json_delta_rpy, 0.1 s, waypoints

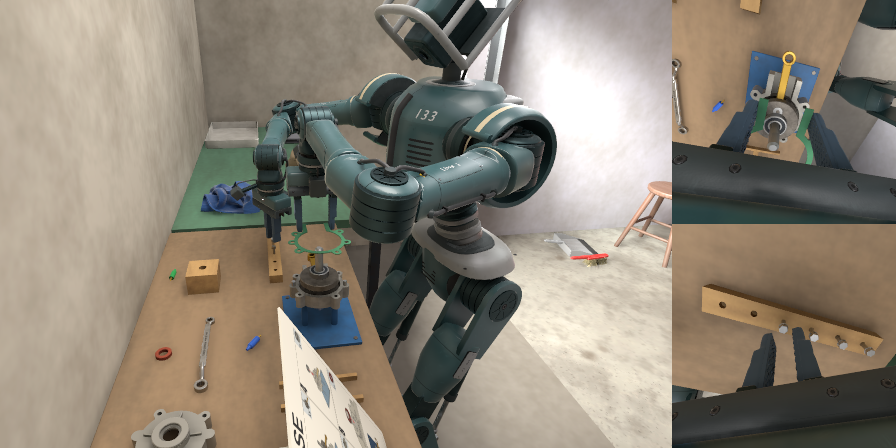R 379 -190 77, -1 0 -100, 30 -95 0, 20. L 339 23 201, 0 0 -100, -98 20 0, 56. Base. Camera 606 782 598, -34 -83 -44, -93 37 2

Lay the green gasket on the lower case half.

{"right": {"position": {"x": 0.0, "y": -0.1, "z": -0.1}}, "left": {"position": {"x": 0.1, "y": 0.9, "z": -25.0}, "rotation": {"roll": -0.1, "pitch": 0.2, "yaw": 0.1}, "grip": 0.50}, "base": {"forward": 0.1, "left": 0.0, "turn_left": 0.0}}
